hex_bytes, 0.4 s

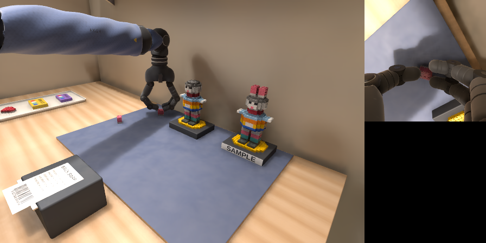R -82 323 792, 0 100 -1, 99 0 14, 13, tips 0 -19 160, 15 15 160, -15 18 161. Base. Camera 356, 1 43 90, 100 -2 0

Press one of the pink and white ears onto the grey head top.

8038007AE800800800FFF80084B7E18007C67F18007CA7E4800800800
